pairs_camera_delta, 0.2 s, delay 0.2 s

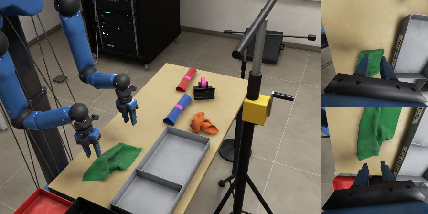R -291 202 1439, 15 82 56, 98 -5 -20, 36. L -146 67 1603, 12 81 58, 83 23 -50, 36. Base. Camera 1165, -6 -80 -60

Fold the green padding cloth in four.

R: position x=+8 y=+5 z=+6 rotation rx=+0.2 ry=+2.5 rz=+2.0 grip=+6 | L: position x=-14 y=+8 z=+7 rotation rx=-0.5 ry=-0.3 rz=-1.3 grip=+7 | base forward=+0 left=+0 turn_left=+0.0
